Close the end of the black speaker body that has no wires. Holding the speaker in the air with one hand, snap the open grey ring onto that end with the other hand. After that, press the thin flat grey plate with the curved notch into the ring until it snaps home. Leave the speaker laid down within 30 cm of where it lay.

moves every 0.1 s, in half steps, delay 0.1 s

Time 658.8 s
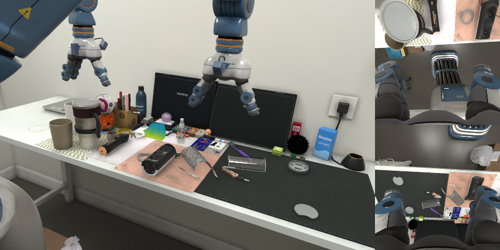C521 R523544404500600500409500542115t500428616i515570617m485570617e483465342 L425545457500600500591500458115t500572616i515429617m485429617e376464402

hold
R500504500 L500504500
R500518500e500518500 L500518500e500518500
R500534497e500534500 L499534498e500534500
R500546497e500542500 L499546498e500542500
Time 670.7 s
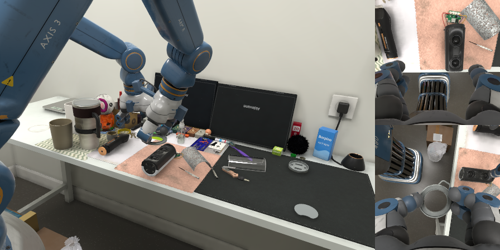C521 R482564399465591521535492593041t500466608i515525607m485534611e474473329 L469580449509597522592500462104t500564616i515438617m485438617e405498395

R498496484 L545528486
R499498496 L528518491
L512508496
hold
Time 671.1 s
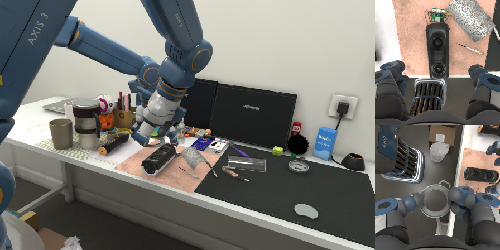C521 R482563395465591520534492594041t500466608i515525607m485534611e473472325 L480587446509597522592500462104t500564616i515438617m485438617e414508394

hold
hold
hold
L501508504t500498500i500503500m500503500
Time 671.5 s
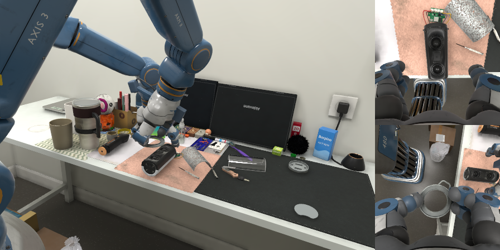C521 R481563395464591520534492594041t500466608i515525607m485534611e473472325 L480587446510597522592500462104t500564616i515438617m485438617e414508394

L503518508t500495500i500505500m500505500
L507532515
L507546520t500496500i500505500m500505500
L507556522t500496500i500505500m500505500
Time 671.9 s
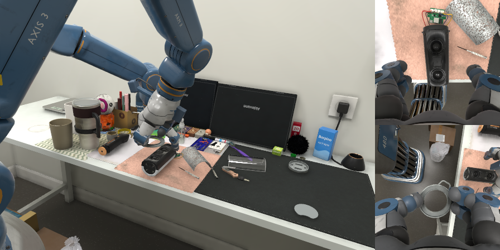C521 R481563395464591520534492594041t500466608i515525607m485534611e473472325 L481593448509597522592500462095t500560616i515442617m485442617e415512396

L507558522t500496500i500505500m500505500
L505552516t500496500i500505500m500505500
L503542510t500496500i500505500m500505500
L502530506t500496500i500505500m500505500
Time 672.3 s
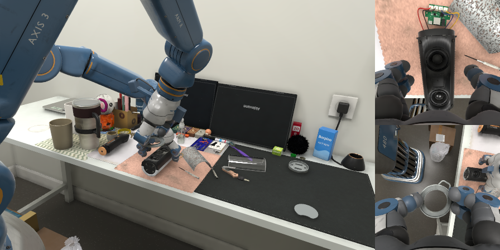C521 R481563395464591520534492594041t500466608i515525607m485534611e473472325 L482605452509597522592500462086t500556616i515447617m485447617e418524399

L501522502t500496500i500505500m500505500
L501510502t500496500i500505500m500505500
R499500498 L500504500t500496500i500505500m500505500
Lt500496500i500505500m500505500
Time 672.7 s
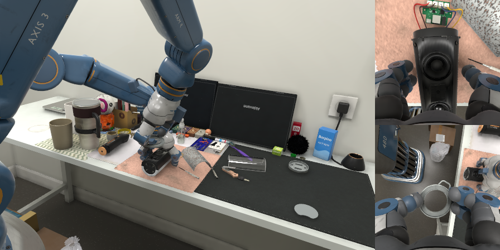C521 R481563395464591520534492594041t500466608i515525607m485534611e473472325 L483609453510597522592500462077t500552616i515452617m485452617e419528399

L499500498t500496500i500505500m500505500
Lt500496500i500505500m500505500
Rm500489495 Lt500495500i500505500m500505500
Lt500495500i500505500m500505500
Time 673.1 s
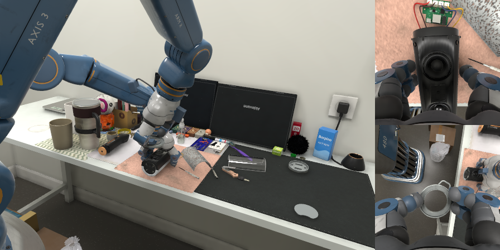C521 R481563395464591520534492594041t500466608i515525607m485534611e473472325 L483609453510597522592500462069t500548616i515456617m485456617e419528399

Lt500495500i500505500m500505500
Lt500495500i500505500m500505500
Lt500495500i500505500m500505500
Lt500495500i500505500m500505500
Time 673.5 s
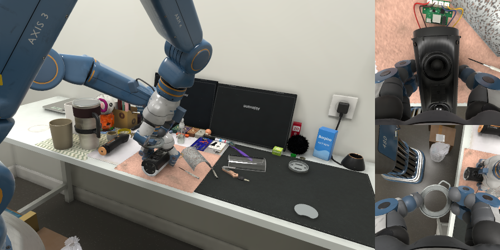C521 R481563395464591520534492594041t500466608i515525607m484534610e473472325 L483609453510597522592500462058t500542616i515462617m485462617e419528399

Lt500499500i500499500m500505500
Lt500494499i500504499m500504499
Lt500483494i500514496m500513496
Lt500473488i500523492m500521492
Lt500471487i500524491m500523491
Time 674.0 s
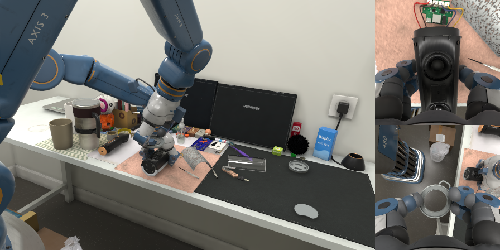C521 R481563395464591520534492594041t500466608i515525607m484534610e473472325 L483609453509597522592500462053t500539616i515463617m485464617e419528399

Lt500472487i500525490m500525490
hold
L500496500t500473488
L499494498
hold
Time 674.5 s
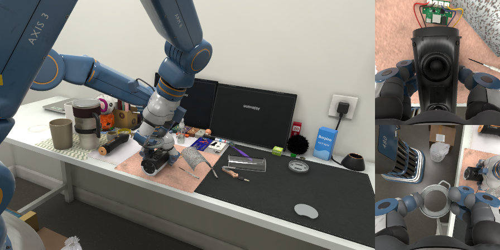C521 R481563395464591520534492594041t500466608i515525607m484534610e473472325 L483609453510597522592500462051t500538615i515463617m485464617e419528399

hold
L500498500
hold
L500492500
L499484498
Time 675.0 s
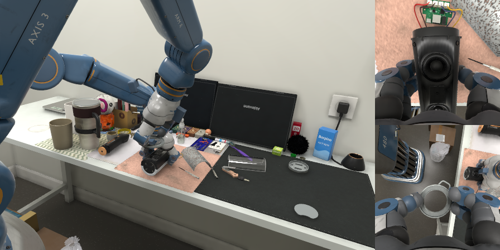C521 R481563395464591520534492594041t500466608i515525607m484534610e473472325 L483609453510597522592500462051t500538615i515463617m485464617e419528399

L499468498
L500448500
L500428500
L499418498
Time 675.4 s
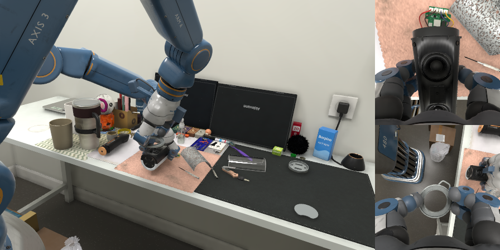C521 R481563395464591520534492594041t500466608i515525607m484534610e473472325 L483602453510597522592500462051t500538615i515463617m485464617e418524399

L499416498e486464501
L499418498
L494426499494496499500
L492438496488492497500
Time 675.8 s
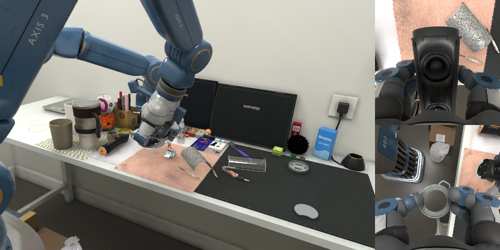C521 R481563395464591520534492594041t500466608i515525607m484534610e473472325 L482585453510597522592500462051t500538615i515463617m485464617e415515398

L485454497482488496500
L481466495477486493500
L478476494473482491500
L475478494471482492500
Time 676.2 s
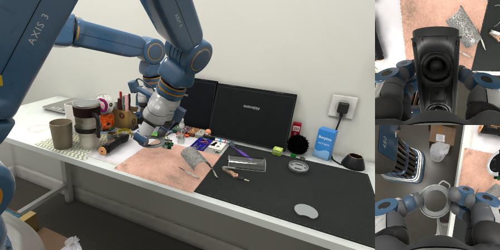C521 R481563395464591520534492594041t500466608i515525607m484534610e473472325 L480574452512599511595492470051t500538615i515463617m485464617e411513401

L474480492471482492500
L471480492471480492500
L470482490471480492500
L468484491471482492500
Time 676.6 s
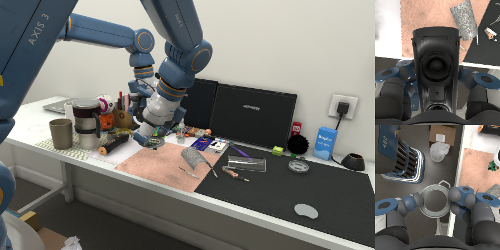C521 R481563395464591520534492594041t500466608i515525607m484534610e473472325 L474570451519598491597480488051t500538615i515463617m485464617e405511406

L466484491473482491500
L464484489473480491500
L464484489471480492500
L463484491471482492500
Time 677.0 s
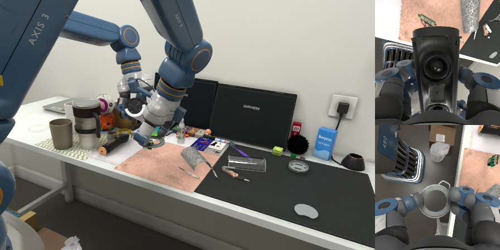C521 R481563395464591520534492594041t500466608i515525607m484534610e473472325 L467567449528592474596473507051t500538615i515463617m485464617e395506410

R498498501 L462486489471482492500
R492494503 L460488487471482492500
R481486512 L460488487471482492500
R467476523 L460488490471482492500
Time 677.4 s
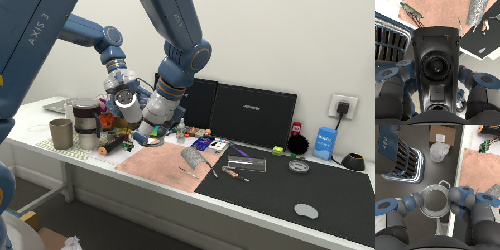C521 R481563395464591520534492594041t500466608i515525607m484534610e473472325 L458564446539583459592471527051t500538615i515463617m485464617e385502414

R451466532 L457490490471480492500
R439456542 L458490487473480491500
R431450548t500506498m502489494 L458490487473482491500
R426448549 L456492488471482492500
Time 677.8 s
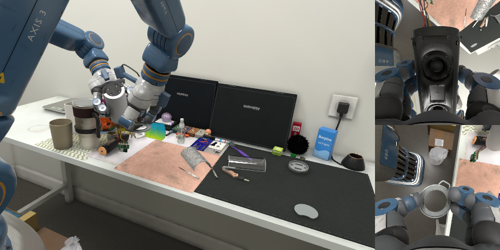C521 R471556402465591520534492594041t500466608i515525607m484534610e470471326 L449562444551570450584473547051t500538615i516463617m485464617e373499416

R425448550 L456494488471482492500
R426450549 L455494487473482491500
R426450549 L455494487473482491500
R428448550m500490495 L455494487471482492500
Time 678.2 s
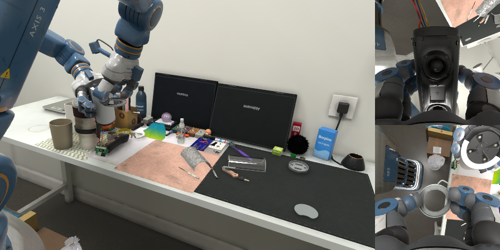C521 R454545413465591520534493594041t500465609i515525607m486533610e465470330 L439561441563554444574479564051t500538615i516463617m485464617e361497417

R428448550 L455496487470482490500
R428450550 L453496485470482490500
R430456546 L455498487474482492500
R436468541e467504540 L460498487477484493500
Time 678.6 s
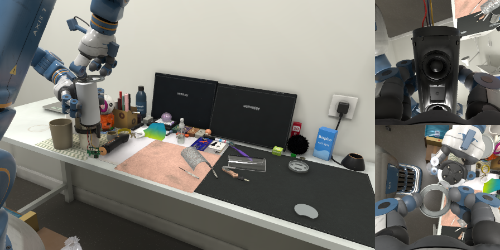C521 R440534423465591520534493594041t500465609i515525607m486533610e461470338 L430560439573538444564489576051t500538615i516464617m485464617e350497417

R444484535 L470498490481488495500
R450500530 L480498493488494497500
R460512523t500507497m499490496 L489498496494496499500
R466516518 L496498498
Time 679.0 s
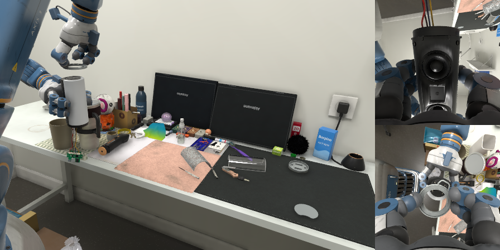C521 R426529432465591520533493594041t500465609i515525607m486533609e454471346 L423560436581526447555499584051t500538615i516464617m485464617e344496416

R475514514 L497498500500500500500
R482510509
R491504504
R497500500
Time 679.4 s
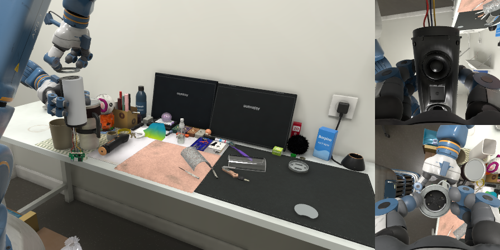C521 R419532437465591520534493594041t500465609i515525607m485533610e452473350 L422560436582524448554500584051t500538615i516464617m485464617e343496416

Lt500473489i499526490
hold
hold
hold
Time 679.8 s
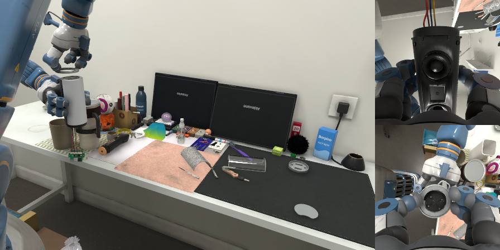C521 R418533437464591520534492594041t500465609i515525607m485533610e452473350 L422560436582524448554500584051t500538615i516464617m485464617e343496416

hold
L500500497
hold
L500500500
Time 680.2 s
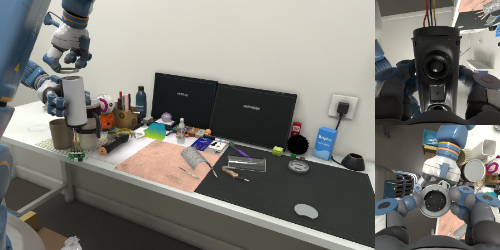C521 R418533437464591520534492594041t500465609i515525607m485533610e452473350 L422560436582524448554500584051t500538615i516464617m485465617e344496416

hold
hold
L499498498
hold
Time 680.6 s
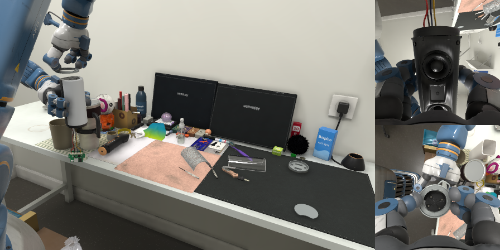C521 R418533437464591520534492594041t500465609i515525607m485533610e452473350 L422560436582524448554500584051t500538615i516464617m485465617e344496416

hold
hold
hold
hold
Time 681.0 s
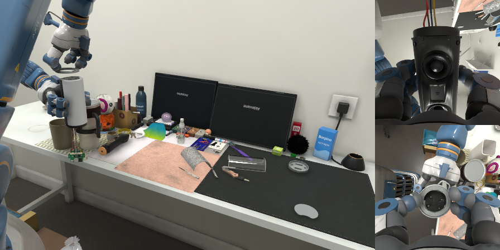C521 R418533437464591520534492594041t500465609i515525607m485533610e452473350 L422560436582524448554500584051t500538615i516464617m485465617e344496416

hold
hold
hold
hold
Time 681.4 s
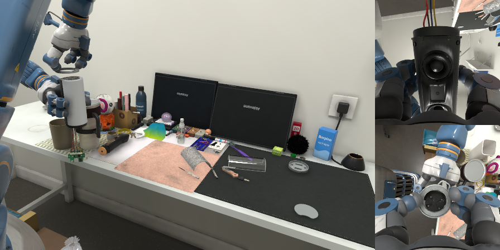C521 R418533437464591520534492594041t500465609i515525607m485533610e452473350 L422560436582524448554500584051t500538615i516464617m485465617e344496416

hold
hold
hold
hold
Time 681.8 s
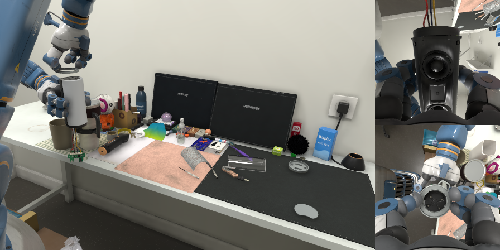C521 R418533437464591520534492594041t500465609i515525607m485533610e452473350 L422560436582524448554500584051t500538615i516464617m485465617e344496416

hold
R502500499
R505504496
R508508497501500502500
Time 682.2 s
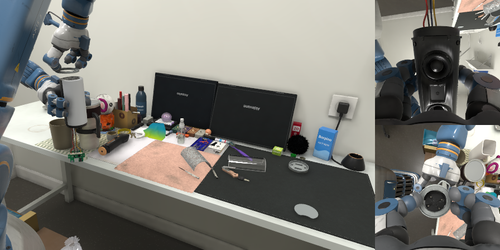C521 R419533437464591520534492594041t500465609i515525607m485533610e452473350 L422560436582524448554500584051t500538615i516464617m485465617e344496416

R509510498502500503500
R509510498502500503500
R508512497
R505514496501500502500
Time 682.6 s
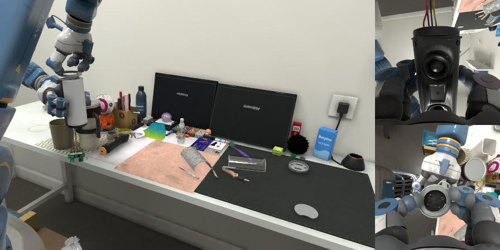C521 R421535436463590521534492594041t500465609i515525607m485533610e453473350 L422560436582524448554500584051t500538615i516464617m485465617e344496416

R502514499
R500516500
R500520500 Li498525490m499525489
R500524500
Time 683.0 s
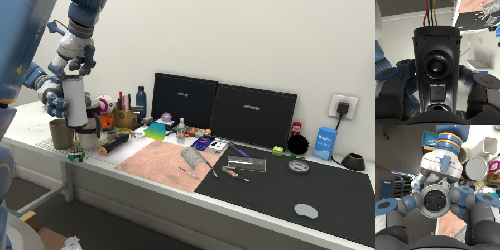C521 R421538436462590522534492594041t500465608i515525607m485533610e454473350 L422561436582525448554500584051t500538615i516464617m486465617e344497416

R500528500t500508497m499491497
R500532500 Lt500472487i498523491m498524491
R502534499
R502534499
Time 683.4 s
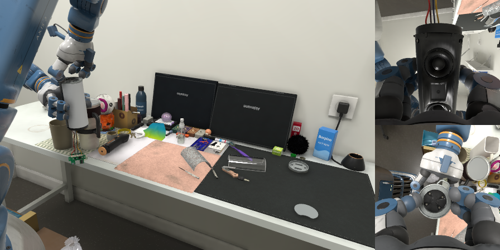C521 R421540436462590522534492594042t500465608i515525607m486533609e454473350 L422562436582525448553500585051t500539615i518465617m488465617e344497417

R503534500
hold
R504524502
R505512504
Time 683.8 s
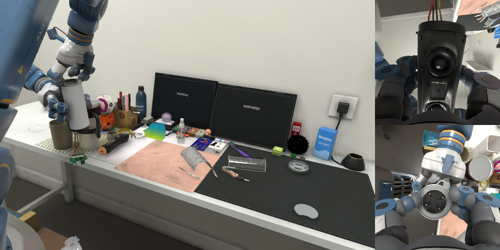C521 R420542436461590521534493594042t500464607i515525607m486533608e455474351 L422562436582525449553500585051t500539615i522467617m492464617e344497417

R506502501
R504492502
R504484502
R504482502
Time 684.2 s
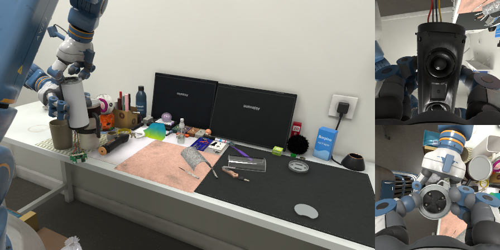C521 R421540436462590521534493594042t500464608i515525607m485533609e454473350 L422561436582524448554500584051t500539615i521466617m490465617e344497417

R501482502
R500486500 Li499523491m499523491
R499490498
hold
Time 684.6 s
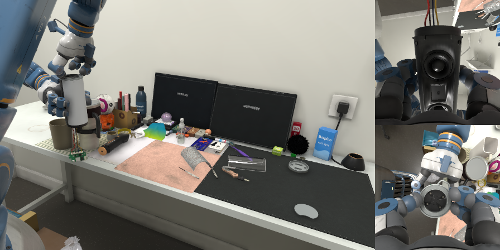C521 R421537436462590521534492594041t500466608i515525607m484533610e454473350 L422560436582524448554500584051t500539615i516465617m486465617e344496416

Ri500499500m502490496 Li501524491m502523491
R500496500
Rt500506497i500498500m501493498
Rt500504499i500498500m500496500
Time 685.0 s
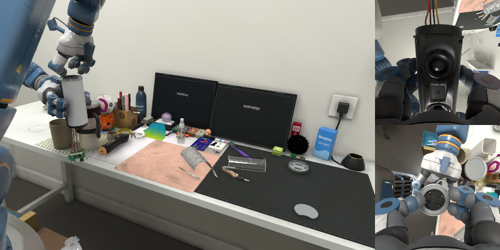C521 R421536436462590522534492594034t500470607i515525607m484528608e454473349 L422560436582525448554500584051t500539615i518465617m487465617e344496416

Rt500498502i500502502m500502502
Rt500498503i500503502m500503502
Rt500495503i500506502m500506502
R500496500t500491502i500510502m500510502
